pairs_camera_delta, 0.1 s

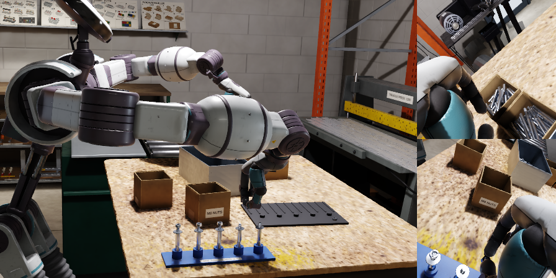R 106 180 1453, -16 98 12, -24 -15 96, 0, tips 24 43 133, 27 70 135, 9 56 79. L 113 -73 2184, -4 98 21, -100 -4 -1, 8, tips 24 -38 133, 26 -79 136, 9 -54 93. Base. Camera 615, 4 -98 -21

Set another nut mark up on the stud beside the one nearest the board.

R: position x=-6 y=+22 z=-6 rotation rx=-0.7 ry=+0.0 rz=+1.1 thumb thumb_x=+1 thumb_y=+4 thumb_z=-2 index index_x=+1 index_y=-4 index_z=-2 middle middle_x=+0 middle_y=+0 middle_z=+0 | L: position x=+1 y=+1 z=+1 rotation rx=+0.0 ry=+0.0 rz=+0.1 grip=-1 thumb thumb_x=+0 thumb_y=+0 thumb_z=+0 index index_x=+0 index_y=+0 index_z=+0 middle middle_x=+0 middle_y=+0 middle_z=+0 | base forward=+0 left=+0 turn_left=+0.0
